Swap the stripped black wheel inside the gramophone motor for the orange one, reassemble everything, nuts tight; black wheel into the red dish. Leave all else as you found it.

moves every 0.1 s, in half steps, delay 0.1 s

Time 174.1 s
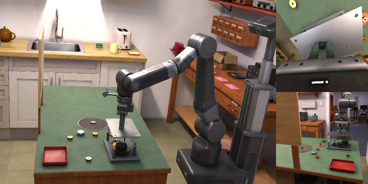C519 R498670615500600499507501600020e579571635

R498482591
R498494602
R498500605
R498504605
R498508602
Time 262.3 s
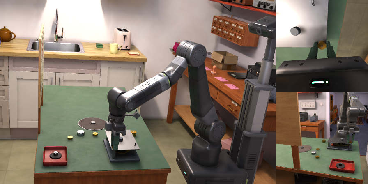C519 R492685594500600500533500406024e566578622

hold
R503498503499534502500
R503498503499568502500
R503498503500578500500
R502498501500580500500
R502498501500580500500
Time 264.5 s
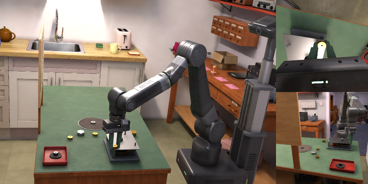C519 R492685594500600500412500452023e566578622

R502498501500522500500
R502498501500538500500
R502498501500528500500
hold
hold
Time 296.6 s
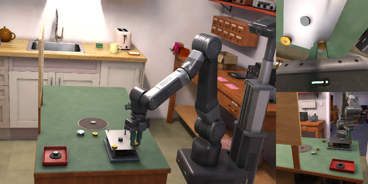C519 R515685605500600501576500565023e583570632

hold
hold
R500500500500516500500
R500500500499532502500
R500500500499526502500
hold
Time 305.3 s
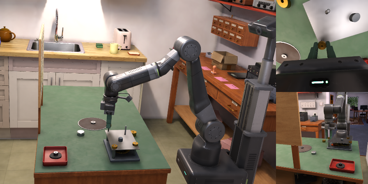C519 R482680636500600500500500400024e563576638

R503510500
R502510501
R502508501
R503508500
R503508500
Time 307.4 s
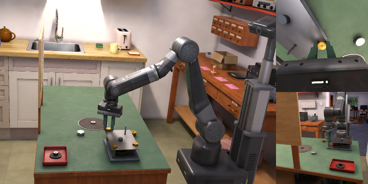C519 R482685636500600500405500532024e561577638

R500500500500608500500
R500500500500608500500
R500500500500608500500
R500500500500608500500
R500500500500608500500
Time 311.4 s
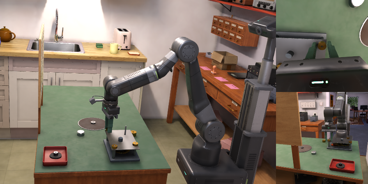C519 R482685636500600500454500589033e561578638

R503498503500392500500
R503498500500392500500
R503498500500392500500
R503498500499392502500
R502498501499392502500
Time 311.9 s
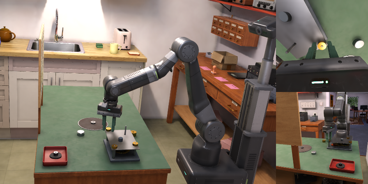C519 R482685636501600500400501505033e560578638

R502498501500392500500
R502498501502392501500
R503498500500392500500
R503498500500392500500
R503500500500392500500
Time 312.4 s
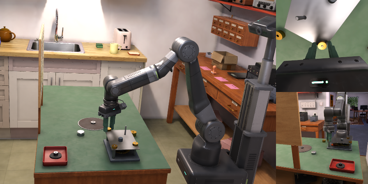C519 R482685636501600500445501417033e561577638

R503498500500398500500
R502498501499438502500
R502498501499480502500
hold
R501498498500500500477
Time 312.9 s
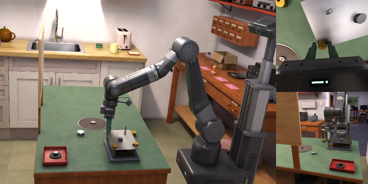C519 R482685636500600500501500400033e561577638

hold
hold
hold
hold
hold
R503498500500546500500
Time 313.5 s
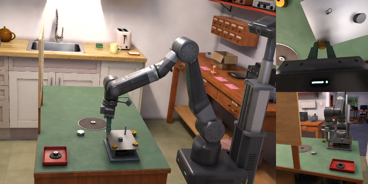C519 R482685636500600500501500400023e561577638

R503498500500592500500
R503498500500608500500
R503498500500608500500
R503498500500608500500
R503498500500608500500
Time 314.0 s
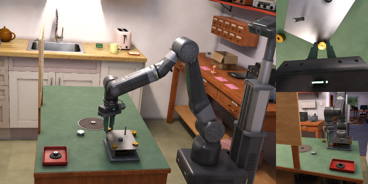C519 R482685636500600500424500435023e561577638

R503498500500608500500
R503498500500608500500
R503498500500608500500
R503498500500608500500
R503498500500608500500
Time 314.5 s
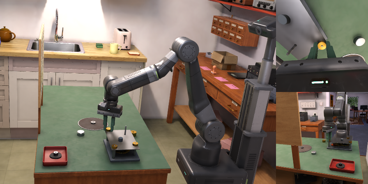C519 R482685636500600500405500532023e561577638

R503498500500608500500
R503498500500608500500
R502498501500610500500
R502498501500610500500
R502498501500608500500
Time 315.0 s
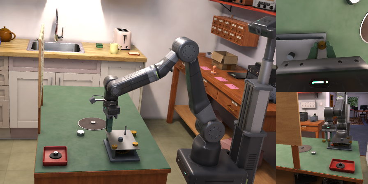C519 R482685636500600500480500598023e561577638

R502498501500608500500
R502498501500608500500
R502498501500608500500
R502498501500608500500
R502498501500608500500
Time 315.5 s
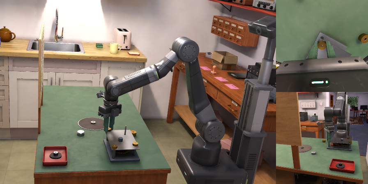C519 R482685636500600500574500567023e561577638

R502498501500608500500
R502498501500608500500
R502498501500608500500
R502498501500608500500
R502498501500608500500
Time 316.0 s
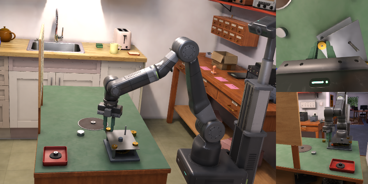C519 R482685636500600500595500470023e561577638

R502498501500608500500
R502498501500602500510
R502498501500564500500
hold
hold
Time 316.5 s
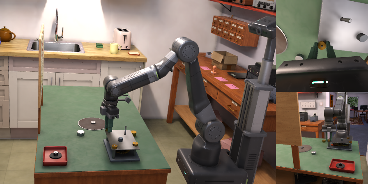C519 R482685636500600500545500411023e561577638

hold
R503500500
R503500500500492500500
R503500500500454500500
R503498500500414500500
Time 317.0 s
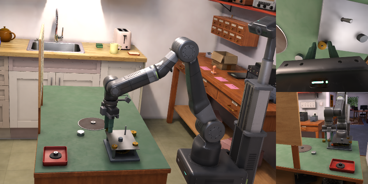C519 R482685636500600500551500414033e561577638

R503498500500396500500
R503498500500392500500
R502498501500392500500
R502498501500392500500
R503498500500392500500
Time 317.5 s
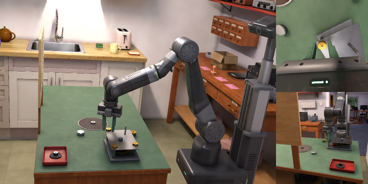C519 R482685636500600500600500497033e561577638

R503498500500392500500
R502498501500392500500
R502500501500392500500
R503500500500390500500
R503498500500390500500
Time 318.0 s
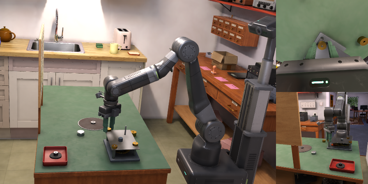C519 R482685636500600500553500585033e561577638

R503498500500392500500
R502498501500392500500
R502498501500392500500
R503498500500392500500
R503498500500392500500
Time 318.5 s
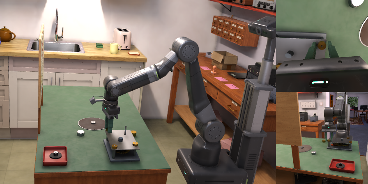C519 R482685636500600500454500589033e561577638

R502498501500392500500
R502498501500392500500
R503500500500392500500
R503500500500392500500
R503498500500392500500
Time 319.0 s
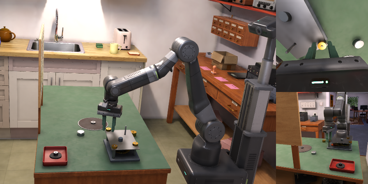C519 R482685636500600500400500505033e561577638

R502498501500392500500
R502498501500392500500
R503498500500392500500
R503498500499392502500
R502498501499392502500
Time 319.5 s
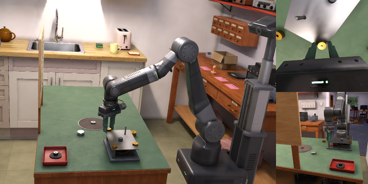C519 R482685636501600500445501417033e560578638

R502500501500400500500
R503500500500438500500
R503498500
hold
R502498501500500500477
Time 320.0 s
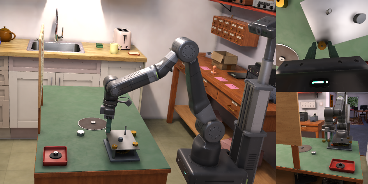C519 R482685636500600500500500400033e561577638

hold
hold
hold
hold
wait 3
R503500500502546501500
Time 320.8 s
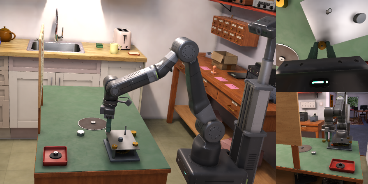C519 R482685636501600500500500400024e561578638

R503500500502592501500
R503500500500606500500
R503500500500608500500
R503500500500608500500
R503500500500608500500
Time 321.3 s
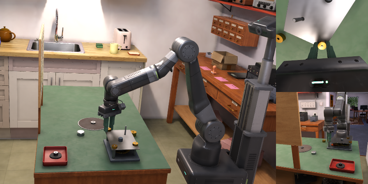C519 R482685636500600500424500435024e561577638

R503500500500608500500
R503498500500608500500
R503498500500608500500
R503500500500608500500
R503500500500610500500
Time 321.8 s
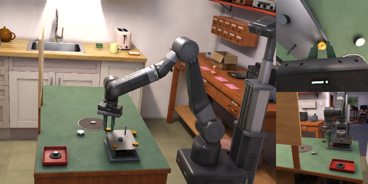C519 R482685636500600500405500532024e561577638

R503500500500610500500
R503500500500608500500
R503500500500608500500
R503500500500608500500
R503500500500608500500
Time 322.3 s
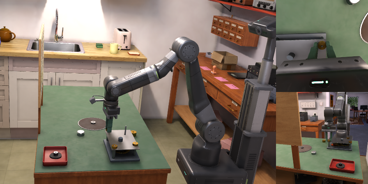C519 R482685636500600500480500598024e561577638

R502500501500608500500
R502500501500608500500
R502500501500608500500
R503500500500608500500
R503500500500608500500
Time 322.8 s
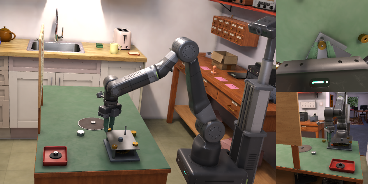C519 R482685636500600500574500567024e561577638

R503500500499608502500
R502500501500608500500
R502498501500608500500
R502498501500610500500
R502500501500610500500
